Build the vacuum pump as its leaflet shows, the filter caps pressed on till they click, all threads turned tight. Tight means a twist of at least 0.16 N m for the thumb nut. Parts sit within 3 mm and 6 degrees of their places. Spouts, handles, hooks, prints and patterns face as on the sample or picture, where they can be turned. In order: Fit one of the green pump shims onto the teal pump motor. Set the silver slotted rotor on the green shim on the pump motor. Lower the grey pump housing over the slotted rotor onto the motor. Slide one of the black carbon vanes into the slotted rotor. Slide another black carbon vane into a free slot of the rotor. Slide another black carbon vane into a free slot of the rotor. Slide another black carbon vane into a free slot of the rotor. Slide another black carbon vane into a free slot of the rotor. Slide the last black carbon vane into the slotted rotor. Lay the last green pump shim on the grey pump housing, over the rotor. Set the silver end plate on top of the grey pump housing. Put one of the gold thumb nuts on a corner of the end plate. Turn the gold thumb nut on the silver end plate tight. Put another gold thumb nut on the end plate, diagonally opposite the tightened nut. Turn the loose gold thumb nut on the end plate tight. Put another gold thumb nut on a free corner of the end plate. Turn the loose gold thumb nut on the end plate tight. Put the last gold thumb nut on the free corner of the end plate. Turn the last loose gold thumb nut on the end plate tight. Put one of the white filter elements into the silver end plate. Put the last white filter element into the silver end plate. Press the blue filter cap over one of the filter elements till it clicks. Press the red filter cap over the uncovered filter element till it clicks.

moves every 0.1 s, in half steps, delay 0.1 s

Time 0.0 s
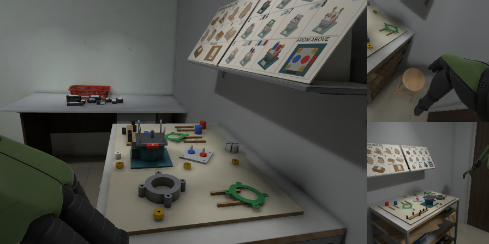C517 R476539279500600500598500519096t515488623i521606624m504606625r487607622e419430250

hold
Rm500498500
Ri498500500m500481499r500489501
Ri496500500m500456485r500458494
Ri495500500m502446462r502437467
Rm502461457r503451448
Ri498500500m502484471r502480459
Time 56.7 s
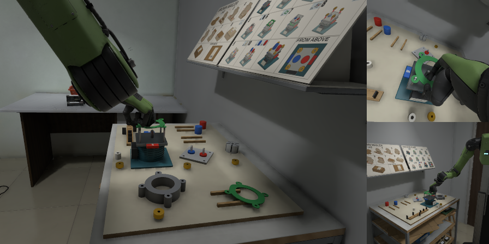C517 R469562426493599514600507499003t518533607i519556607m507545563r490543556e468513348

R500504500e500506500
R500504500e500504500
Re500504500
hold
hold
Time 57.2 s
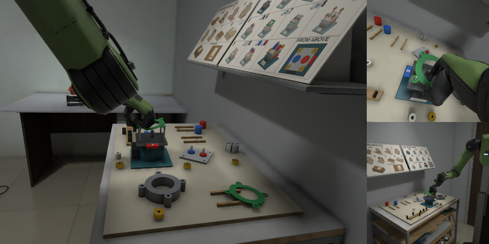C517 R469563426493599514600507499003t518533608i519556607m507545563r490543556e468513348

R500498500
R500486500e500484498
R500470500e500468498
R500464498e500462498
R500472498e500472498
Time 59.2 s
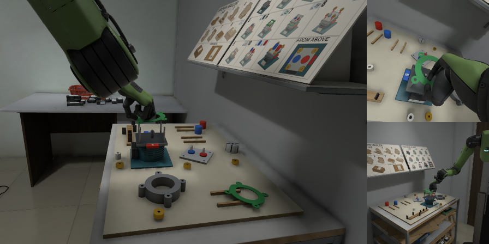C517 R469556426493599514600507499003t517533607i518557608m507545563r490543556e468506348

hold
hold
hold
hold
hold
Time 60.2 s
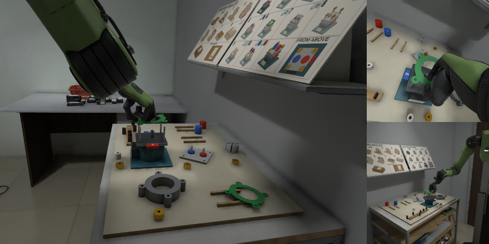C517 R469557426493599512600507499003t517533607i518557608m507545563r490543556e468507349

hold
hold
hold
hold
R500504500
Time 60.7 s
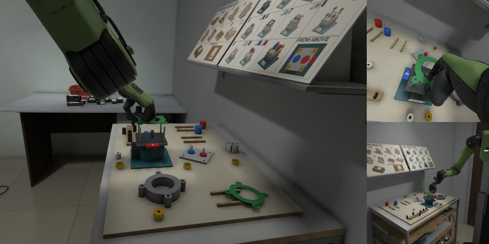C517 R469558426493599512600507499003t517533607i518557608m507545563r490543556e468507349

R500506500e500506500
R498506500e500510500
R498506500t502511491i501494498e500510500
R500508500e500508500
R500508500e500508500
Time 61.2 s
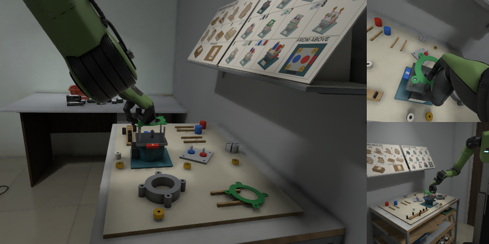C517 R469559426493599512600507499003t518534607i518558608m507545563r490543556e468509349

R500508500e500508500
R500510500e500508500
R500510500e500508500
R500508500e500508500
R500508500e500508500
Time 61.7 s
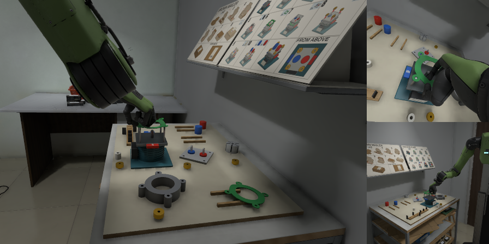C517 R469562426493599512600507499003t518534606i518558609m507545563r490543556e468512349

R500508500e500508500
R500506500
R500506500t501510493i502491496
hold
hold
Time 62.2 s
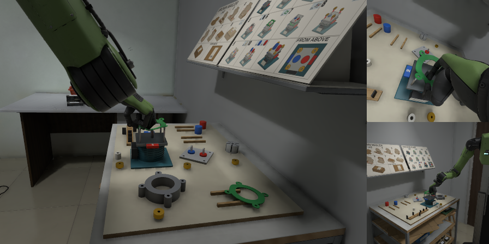C517 R469563426493599512600507499003t518534606i519558609m507545563r490543556e468513349

hold
hold
R498498500
R498486500e502488500
R500470500e502472500
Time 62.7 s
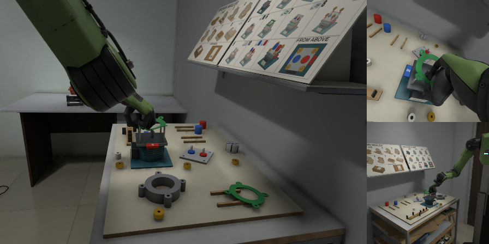C517 R469562426493599512600508499003t518534606i519558609m507545563r490543556e468512349

R502462500e500460500
R500468500e500466498
Re500482498
R500498500
hold
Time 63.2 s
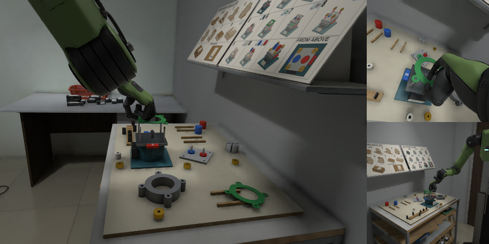C517 R469556426493599512600507499003t518534606i519558609m507545563r490543556e468506349

hold
hold
hold
hold
hold
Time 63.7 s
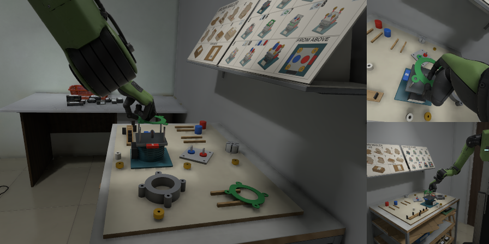C517 R469556426493599512600507499003t518534606i519558609m507545563r490543556e468506349

hold
hold
hold
hold
Rt501509494
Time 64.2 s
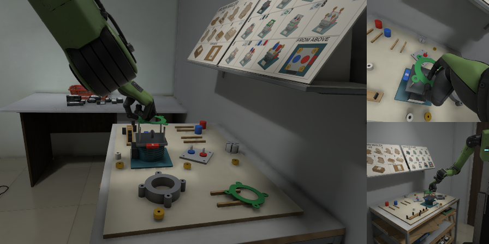C517 R469556426493599512600507499003t518534606i519558609m507545563r490543556e468506349

hold
hold
R498500500500502500500
R496500498500504502500
hold
hold
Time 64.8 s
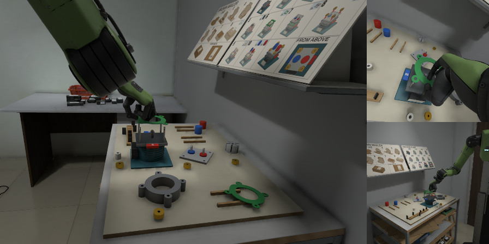C517 R469556426493599512600508497003t518534606i519558609m507545563r490543556e467506349

hold
hold
R500502500i501490495
hold
R500504500
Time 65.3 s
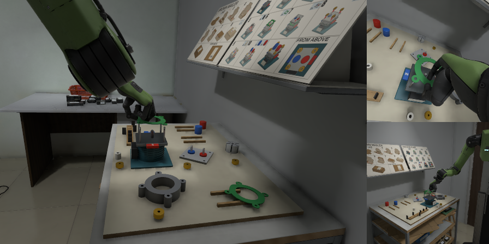C517 R469556426493599512600508497003t518534607i519558608m507545563r490543556e467506349

R500506500
R500506500e500508500
R500506500e502512500
R500508500e502512500
R500508500e500510500
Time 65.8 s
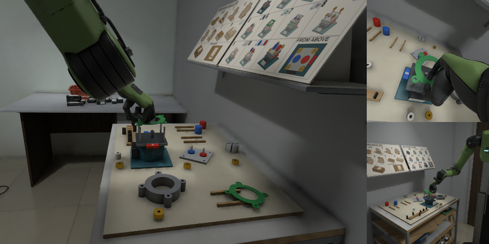C517 R469558426492599512600508497003t518533607i519557608m507545563r490543556e467508349

R500508500e500510500
R500508500e500512500
R500510500e500512500
R500510500e500512500
R500508500i501492497e502512500
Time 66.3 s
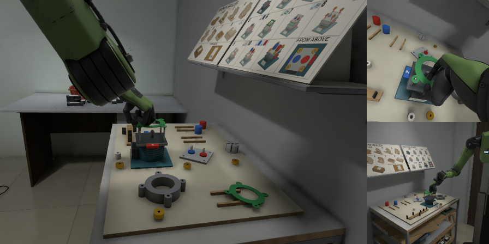C517 R469561426492599512600508497003t518533607i519557607m507545563r490543556e467511349

R498506500e500510500
R498506500e500508500
R500506500e502508500
R500506500e500506500
R500504500e500504500
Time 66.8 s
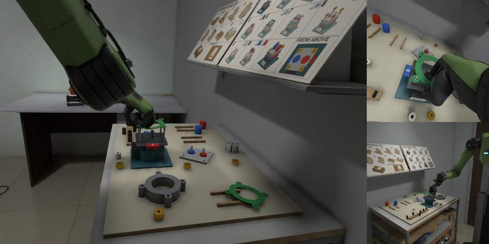C517 R469563426492599512600508497003t518533607i518557608m507545563r490543556e467513349

Re500504500
hold
hold
R500496500
R500484500e500484500
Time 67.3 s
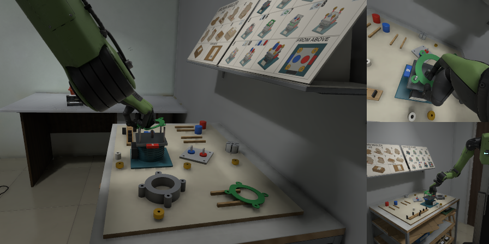C517 R469563426492599512600508497003t518533607i518557608m507545563r490543556e467513349

R500468500e500466500
R500460500e500458500
R500466498e500466500
R502482498e502482500
R502496500
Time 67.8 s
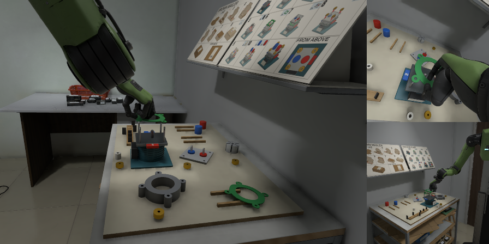C517 R469555426492599512600508497003t518533607i518557608m507545563r490543556e467504349

hold
hold
hold
hold
hold
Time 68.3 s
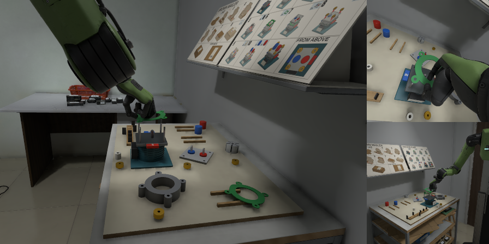C517 R469555426492599512600508497003t518533607i518557608m507545563r490543556e467504349

hold
hold
hold
hold
hold
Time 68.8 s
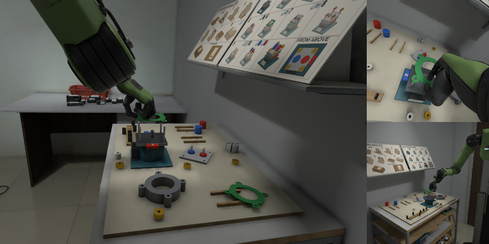C517 R469555426492599512600508497003t518533607i518557608m507545563r490543556e467504349

hold
hold
hold
hold
hold
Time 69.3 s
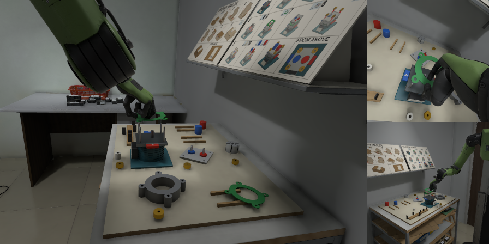C517 R469555426492599512600508497003t518533607i518557608m507545563r490543556e467504349

hold
hold
hold
R502512500500498502500
R502524500500496502500
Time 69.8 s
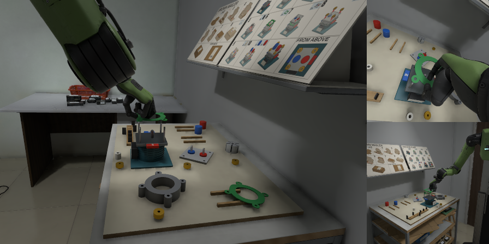C517 R469556426492599512600508498003t518533607i518557608m507545563r490543556e467504349

R502518500500496502500
hold
hold
hold
Rt501511492i501493498
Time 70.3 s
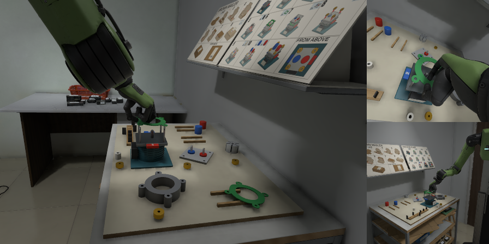C517 R469558426491599512600509500003t518533607i518557608m507545563r490543556e467505348

R500502500
hold
R498504500e500506500
R498506500e500510500
R500508500e500510500
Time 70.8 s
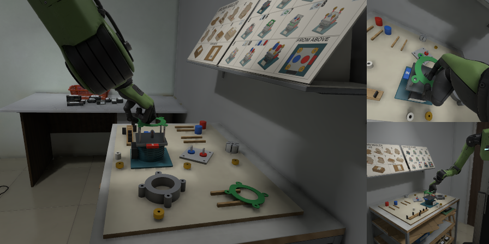C517 R469559426491599512600509500003t518534607i518558609m507545563r490543556e467506348

R500508500e500508500
R500508500e500508500
R500508500e500510500
R500508500e500510500
R500508500e500510500
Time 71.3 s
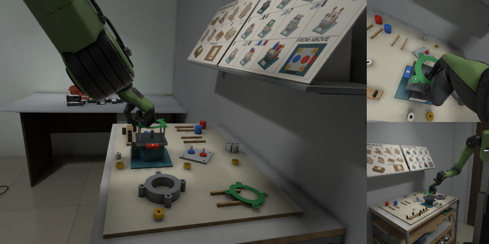C517 R469561426491599512600509500003t518534607i518558609m507545563r490543556e467508348

R500508500e500510500
R500508500e500510500
R498506500e500508500
R498504500e500506500
R500504500e500504500
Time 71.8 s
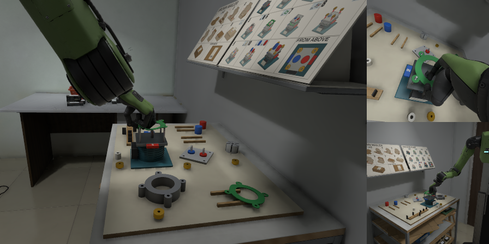C517 R469563426491599512600509500003t518534607i518558609m507545563r490543556e467510348

Rt501510493i502491496
R500502500
hold
hold
R500500500
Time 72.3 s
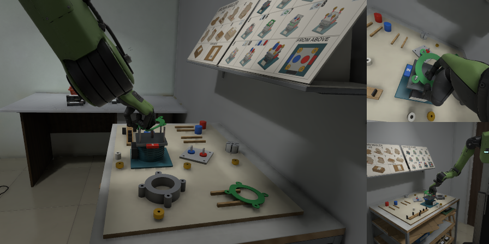C517 R469564426491599512600509500003t518533607i519557609m507545563r490543556e467510348

R500490500e500490500
R500474500e500474500
R500466500e500464500
R500468500e500468500
R500482498e500482500
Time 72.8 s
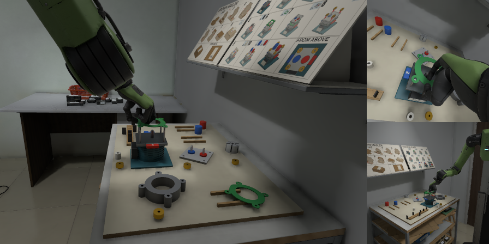C517 R469557426491599512600509500003t518533607i519557608m507545563r490543556e467504348

hold
hold
hold
hold
R500500500
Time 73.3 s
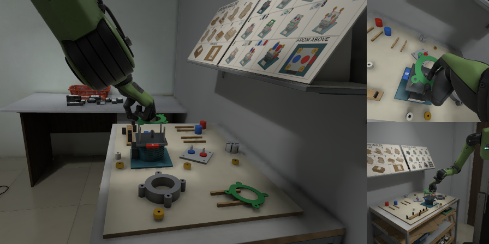C517 R469557426491599512600509500003t518533607i519557608m507545563r490543556e467503348

R500502500498500500500
R500504500
R498506502498502502500
R498506502
R500504500498502500500
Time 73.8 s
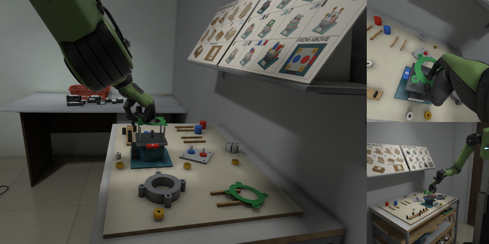C517 R469558426491599510600510499003t518533607i519557608m507545563r490543556e466504349

R500504500
hold
R498502500500500500500
hold
hold
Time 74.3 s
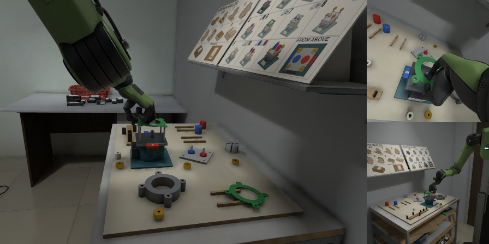C517 R469559426490599510599510498003t518533607i519557608m507545563r490543556e465504349

hold
R500502500
R500504500
R500506500500500500500
R500506500
R500506500502500500500
R498506500
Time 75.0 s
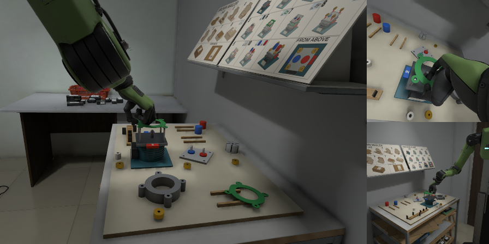C517 R469560426490599510599510498003t518533607i519557608m507545563r490543556e465505349

R498506500
R500504500500500500500
R500502500
hold
hold
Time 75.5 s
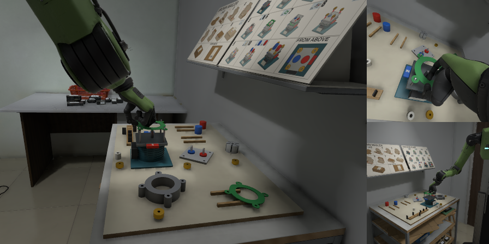C517 R469561426489599510599511498003t518533607i519557608m507545563r490543556e465505349

R500504500
R500506500500500502500
R498508502
R498508500
R500508500498500500500
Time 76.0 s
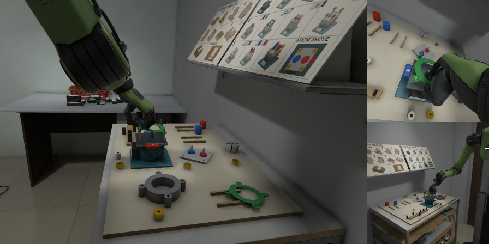C517 R469563426488599510599512498003t518533607i519557608m507545563r490543556e464505349

R500508500
hold
R500500500500500500500
hold
hold
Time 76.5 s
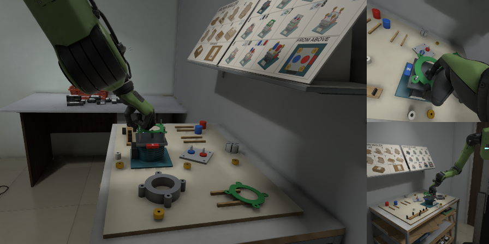C517 R469564426488599509599512498003t518533607i519557608m507545563r490543556e463505349

Rt501505497i500496499
Rt501500500i500499500
Rt500498500i500501500
Rt500497500i500503500
Rt500496500i500504499
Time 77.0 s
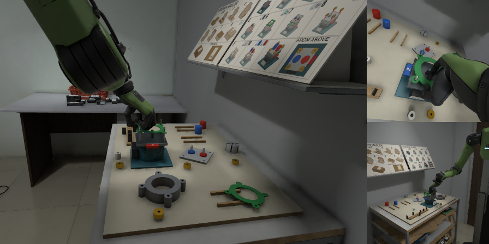C517 R469564426488599509599512498005t518532607i519558609m507545563r490543556e464505349

Rt499494499i499508499m500499503r500499502
Rt500497499m500500506r500498506
Ri499504500m500500506r500497507
Rt500501500i499501500m500500506r500498506
Rm500499505
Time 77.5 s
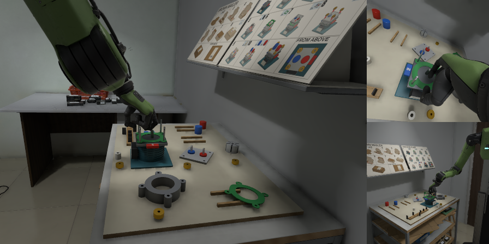C517 R469564426488599509599512498014t518527606i518567608m507544569r490540563e464505349

Rr500500502
hold
Rm500500501r500500501
hold
hold
R498474500500502496500
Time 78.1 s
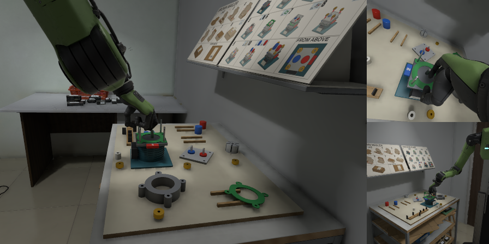C517 R469564426488599509599512498013t517527606i517567608m507543574r490540566e464505349

R498450500501502494500
R498462500
hold
hold
hold
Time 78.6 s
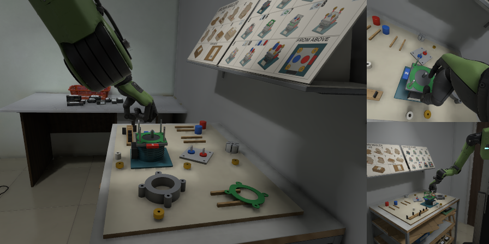C517 R469557426491599510600509497013t518527606i517567608m507543574r490540566e465504349

R500500500t500499501i500501502m499500501
Rt500494509i500509511m499501512
Rt500480517i500524517m498514535
Rt499469515i505532513m499537546
Rt500469506i506524504m501557535
Rt498481500i505510500m502546515
